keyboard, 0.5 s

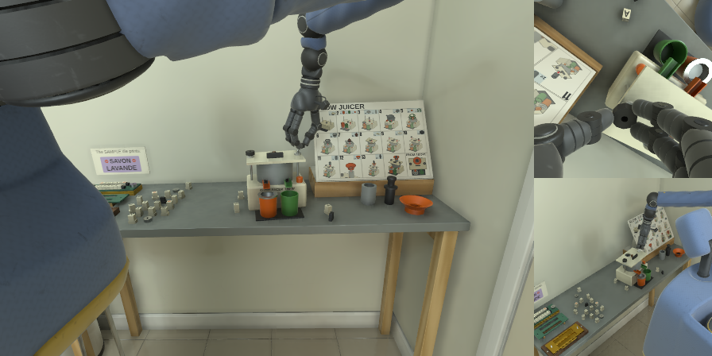R 109 205 950, -12 98 16, -83 -1 -56, 20, tips 0 -23 176, 15 20 178, -15 20 178. Base. Camera 426, -1 33 94, 100 4 0

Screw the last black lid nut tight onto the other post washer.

> a6 w1 q2 x15 thumb 0 -4 2 index 0 3 1 middle 0 3 0
